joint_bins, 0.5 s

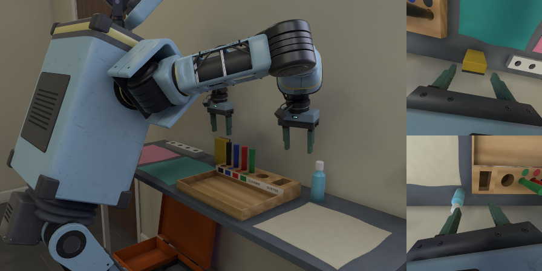R joints -29 118 42 108 -82 64 -156, 493 -375 169, 17 4 -99, -24 97 0, 62. L joints 109 15 -86 82 -100 89 -115, 552 39 146, 9 0 -100, 2 100 0, 79. Torso joints 436. Base. Camera -399 -989 452, 62 75 -23, 77 -64 0

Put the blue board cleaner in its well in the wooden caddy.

112 130 125 94 128 118 146 145 128 128 128 128 128 128 128 183 127 128 128 128
